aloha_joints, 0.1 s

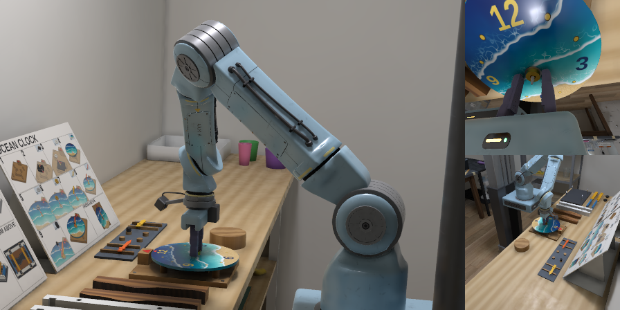R joints 7 46 -45 116 39 48 84, 410 -288 55, -1 1 -100, -4 -100 -1, 32. Torso joints 507. Base. Camera 118 1311 534, 14 -98 -17, -99 -15 5
[0.123, 0.807, -0.785, 2.027, 0.684, 0.833, 1.463, 0.44, 0.507, 0.000, 0.000, 0.000]

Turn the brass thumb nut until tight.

[0.199, 0.761, -0.656, 2.007, 0.571, 0.765, 1.128, 0.44, 0.507, 0.000, 0.000, 0.000]
